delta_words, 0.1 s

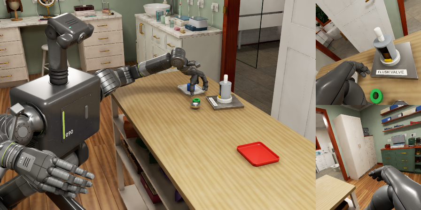R -199 472 665, 75 58 32, 55 -28 -79, 96, tips 15 -12 123, 21 106 124, 4 106 125, -13 107 122, -28 104 102. L 187 636 1565, 10 99 -6, -74 3 -67, 77, tips 15 -1 124, 24 -93 126, 6 -93 125, -10 -40 66, -22 -39 60. Base. Camera 699, -1 41 91, 100 2 0

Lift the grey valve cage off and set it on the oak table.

R right 0 L right 12 up 11 tipnear 3 ccw 6 tipright 6 open 2t500501500i500499500m500499500r500500499l500499499 B500500500
